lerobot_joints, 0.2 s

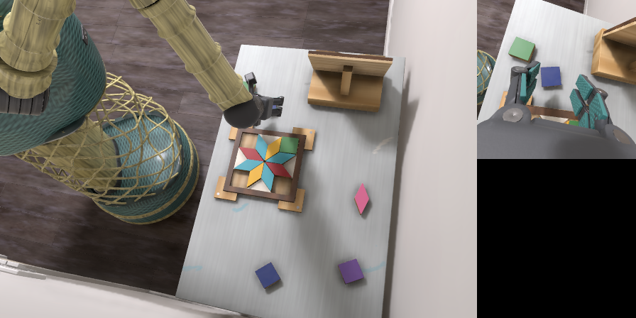R joints 140 4 -25 120 -102 48 -149, 656 -334 82, 30 48 -83, 86 -52 1, 67. Torso joints 596. Camera 600 -919 1077, -6 41 -91, 96 -24 -17
{"j1.pos": 139.6, "j2.pos": 4.2, "j3.pos": -25.1, "j4.pos": 119.9, "j5.pos": -102.1, "j6.pos": 48.1, "j7.pos": -149.2, "grip.pos": 60, "t1.pos": 596.0}

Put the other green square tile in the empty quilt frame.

{"j1.pos": 141.2, "j2.pos": 1.0, "j3.pos": -21.4, "j4.pos": 124.3, "j5.pos": -96.8, "j6.pos": 44.6, "j7.pos": -149.7, "grip.pos": 60, "t1.pos": 596.0}
